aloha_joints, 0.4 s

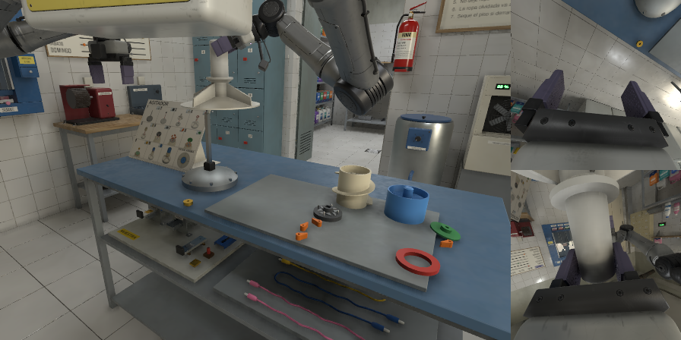R joints 43 21 -46 118 88 -71 149, 392 47 461, -21 86 -46, -97 -24 0, 51. L joints 1 64 -4 144 72 -109 52, 289 344 375, 0 0 -100, 0 -100 0, 94. Torso joints 508. Base. Camera -438 -314 404, 90 27 -33, 29 -96 1
[0.016, 1.121, -0.070, 2.510, 1.255, -1.900, 0.906, 1.00, 0.745, 0.370, -0.796, 2.058, 1.544, -1.235, 2.601, 0.54, 0.508, 0.000, 0.000, 0.000]

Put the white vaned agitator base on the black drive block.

[0.017, 1.121, -0.071, 2.509, 1.255, -1.900, 0.905, 1.00, 0.864, 0.193, -0.842, 1.778, 1.535, -1.239, 2.519, 0.46, 0.509, 0.000, 0.000, 0.000]
